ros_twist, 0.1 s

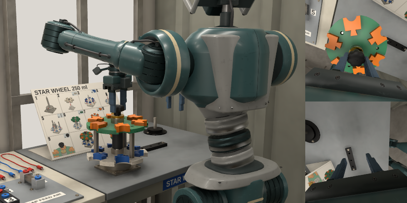R 539 -196 183, 1 0 -100, -97 -23 0, 59. L 428 138 229, -1 0 -100, 39 -92 0, 46. Base. Camera -879 831 527, 83 -53 -18, -54 -84 1

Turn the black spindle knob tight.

right_twist: {linear: {x: 0.000, y: 0.000, z: 0.000}, angular: {x: 0.00, y: 0.00, z: 0.00}}
right_gripper: {position: 0.059}
left_twist: {linear: {x: -0.009, y: -0.004, z: -0.001}, angular: {x: 0.01, y: 0.02, z: -2.05}}
left_gripper: {position: 0.042}
cmd_vel: {linear: {x: 0.000, y: 0.000}, angular: {z: 0.00}}
